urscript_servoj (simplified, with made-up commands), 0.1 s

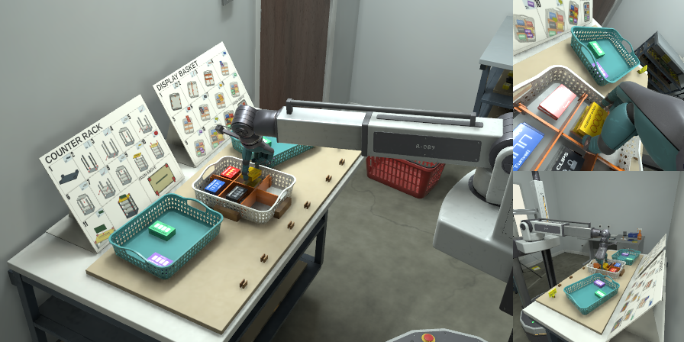R joints -22 85 209 -26 -90 102, 715 195 83, -3 19 -98, 20 -96 -19, 30, tips 16 11 122, 15 80 123, 7 33 70, -8 28 64, -17 31 57. Torso joints 704. Base. Camera -297 1367 1139, 54 -63 -56, -76 -65 1
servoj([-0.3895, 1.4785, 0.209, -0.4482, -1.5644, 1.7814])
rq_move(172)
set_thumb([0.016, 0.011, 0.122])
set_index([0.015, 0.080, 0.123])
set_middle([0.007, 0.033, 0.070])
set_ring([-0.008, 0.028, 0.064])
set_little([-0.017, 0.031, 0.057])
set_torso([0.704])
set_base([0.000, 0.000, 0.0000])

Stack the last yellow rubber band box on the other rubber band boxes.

servoj([-0.3896, 1.4595, 0.211, -0.4481, -1.5467, 1.7903])
rq_move(214)
set_thumb([0.017, 0.028, 0.120])
set_index([0.017, 0.063, 0.122])
set_ring([-0.008, 0.028, 0.063])
set_little([-0.016, 0.031, 0.057])
set_base([0.000, 0.000, 0.0001])
